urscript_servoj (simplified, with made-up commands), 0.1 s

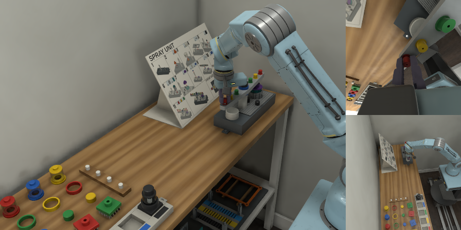R joints -9 39 -41 97 12 65 -19, 562 -164 146, 1 -2 -100, -65 -76 1, 14. Torso joints 481. Base. Camera -19 835 807, 53 -66 -53, -79 -61 -4
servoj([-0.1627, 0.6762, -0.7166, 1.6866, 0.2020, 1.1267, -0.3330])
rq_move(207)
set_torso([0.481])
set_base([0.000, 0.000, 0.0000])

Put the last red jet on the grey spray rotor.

servoj([-0.1908, 0.6839, -0.7314, 1.7101, 0.2022, 1.0740, -0.3095])
rq_move(254)
set_base([0.000, 0.000, -0.0001])
